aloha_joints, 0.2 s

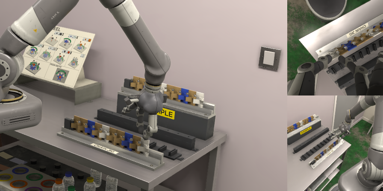R joints 38 34 14 110 -6 45 -116, 533 -175 131, 6 19 -98, 29 94 20, 19, tips 0 -22 176, 30 125 157, 0 20 179, -30 125 157. Torso joints 865. Base. Camera -623 -1369 775, 66 69 -29, 74 -67 8
[0.663, 0.589, 0.241, 1.924, -0.100, 0.792, -2.022, 0.12, 0.000, -0.022, 0.176, 0.030, 0.125, 0.157, 0.000, 0.020, 0.179, -0.030, 0.125, 0.157, 0.865, 0.000, 0.000, 0.000]

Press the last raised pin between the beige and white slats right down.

[0.586, 0.556, 0.162, 1.971, 0.001, 0.691, -1.721, 0.12, 0.000, -0.022, 0.176, 0.030, 0.125, 0.157, 0.000, 0.020, 0.178, -0.030, 0.125, 0.156, 0.865, 0.000, 0.000, 0.000]
